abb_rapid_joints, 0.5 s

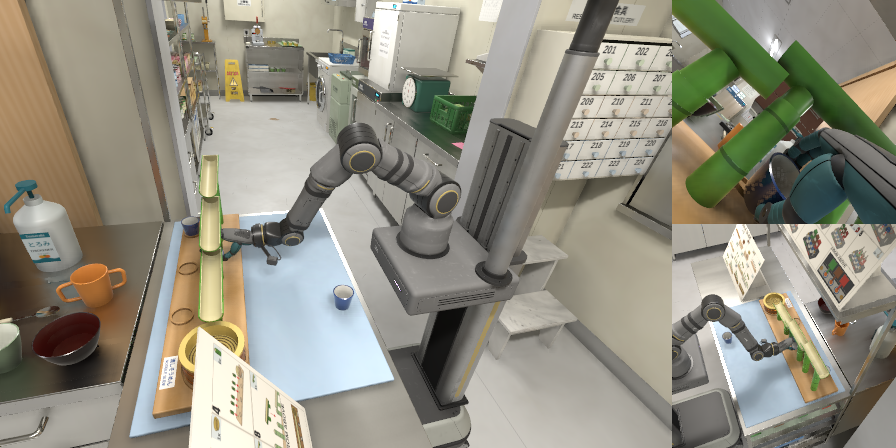R joints -8 53 -21 108 -4 -65 18, 631 -77 70, 74 -5 -67, 67 -4 74, 41, tips 12 11 104, 18 65 105, 3 64 106. Torso joints 580. Base. Camera 534 706 651, -25 -81 -54, -97 25 6
MoveAbsJ [-7.8,52.7,-21.4,108.4,-3.6,-64.6,18.1], vmax, fine, tool0;
g_MoveTo 40.6;
Set_thumb [12.2,11.1,104.4];
Set_index [17.5,65.0,105.1];
Set_middle [3.0,63.5,105.5];
Set_torso [579.9];
Set_base [0.0,0.0,0.0];

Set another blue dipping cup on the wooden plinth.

MoveAbsJ [-6.0,54.1,-20.4,93.9,-9.7,-43.1,22.4], vmax, fine, tool0;
g_MoveTo 26.0;
Set_thumb [13.6,22.8,103.5];
Set_index [17.4,58.8,104.8];
Set_middle [3.4,60.8,104.9];
Set_base [0.2,0.2,0.0];
